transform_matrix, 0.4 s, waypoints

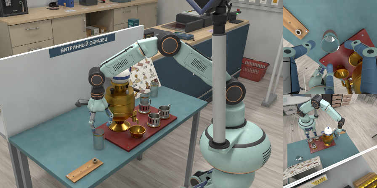R 414 432 123, 0 0 -100, 32 -95 0, 75, tips 0 -46 147, 39 23 146, -40 23 146. Base. Camera -483 1225 879, 56 -70 -44, -77 -64 3
matrix: 0.946 0.325 0.002 0.414 0.325 -0.946 0.001 0.432 0.002 0.000 -1.000 0.123; gripper: 0.075; thumb: 0.000 -0.046 0.147; index: 0.039 0.023 0.146; middle: -0.040 0.023 0.146
base: 0.000 0.000 0.000

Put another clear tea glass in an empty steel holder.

matrix: 0.943 0.333 0.004 0.414 0.333 -0.943 0.002 0.432 0.004 -0.001 -1.000 0.111; gripper: 0.076; index: 0.040 0.023 0.146
